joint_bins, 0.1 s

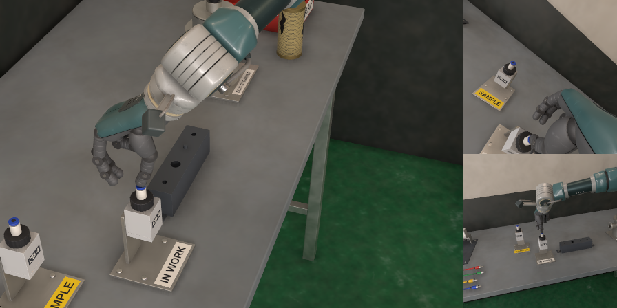R joints 100 15 -105 79 -115 71 -98, 658 32 167, 0 2 -100, 98 -18 -1, 22, tips 13 29 124, 24 66 125, 7 66 126, -10 40 66, -22 40 59. Torso joints 702. Base. Camera 414 777 836, 10 -77 -63, -99 -14 1

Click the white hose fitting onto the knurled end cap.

132 129 130 130 132 132 126 122 128 122 128 128 132 128 128 133 128 128 128 128 128 128 128 128 128 128 128
